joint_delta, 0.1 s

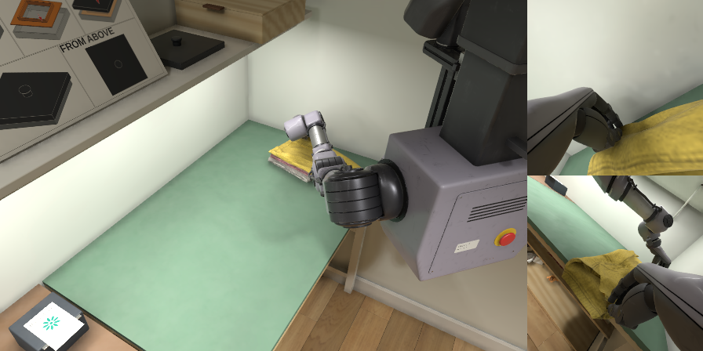R joints 8 7 117 48 -89 -43, 477 -160 23, 13 21 -97, 49 83 25, 0, tips 16 44 122, 21 59 125, 5 60 126, -11 52 121, -29 53 109. L joints 53 -16 39 18 -37 -36, 783 12 56, 38 -16 -91, -75 52 -40, 0, tips 16 -46 122, 21 -59 126, 5 -55 125, -11 -50 122, -29 -51 109. Torso joints 443. Base. Camera -506 569 938, 76 -23 -61, -28 -96 1

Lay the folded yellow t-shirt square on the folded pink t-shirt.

R501499503491488502501t500494501i500499499m500499499r499508500l499506500 L511501478504510497500t500508502i500502498m500497500r499494500l498492500 B500500500
